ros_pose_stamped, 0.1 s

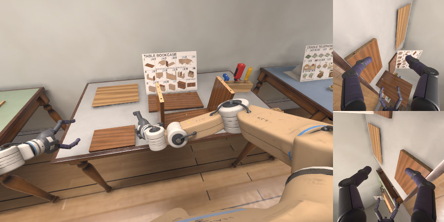R 549 -70 136, 86 17 -49, -51 13 -85, 80, tips 0 -49 146, 0 47 146. L 620 210 136, 67 -56 -49, 51 -13 85, 79, tips 0 48 146, 0 -48 147. Base. Head -24 44. Camera 95 -32 640, 65 -29 -70, -41 -91 0
right_pose: {position: {x: 0.5492, y: -0.0704, z: 0.1363}, orientation: {x: -0.600, y: 0.621, z: -0.275, w: 0.423}}
right_gripper: {position: 0.0798}
right_thumb: {thumb_x: 0.0000, thumb_y: -0.0490, thumb_z: 0.1462}
right_index: {index_x: 0.0000, index_y: 0.0474, index_z: 0.1464}
left_pose: {position: {x: 0.6200, y: 0.2101, z: 0.1363}, orientation: {x: 0.733, y: 0.455, z: 0.159, w: 0.480}}
left_gripper: {position: 0.0793}
left_thumb: {thumb_x: 0.0000, thumb_y: 0.0483, thumb_z: 0.1458}
left_index: {index_x: 0.0000, index_y: -0.0476, index_z: 0.1465}
base: {forward: 0.0000, left: 0.0000, turn_left: 0.000}
head: {pan: -0.420, tilt: 0.767}

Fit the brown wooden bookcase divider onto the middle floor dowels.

right_pose: {position: {x: 0.5494, y: -0.0692, z: 0.1279}, orientation: {x: -0.600, y: 0.621, z: -0.275, w: 0.424}}
right_gripper: {position: 0.0797}
right_thumb: {thumb_x: 0.0000, thumb_y: -0.0493, thumb_z: 0.1462}
right_index: {index_x: 0.0000, index_y: 0.0472, index_z: 0.1466}
left_pose: {position: {x: 0.6192, y: 0.2085, z: 0.1275}, orientation: {x: 0.733, y: 0.455, z: 0.160, w: 0.480}}
left_gripper: {position: 0.0796}
left_thumb: {thumb_x: 0.0000, thumb_y: 0.0481, thumb_z: 0.1458}
left_index: {index_x: 0.0000, index_y: -0.0475, index_z: 0.1464}
head: {pan: -0.419, tilt: 0.767}
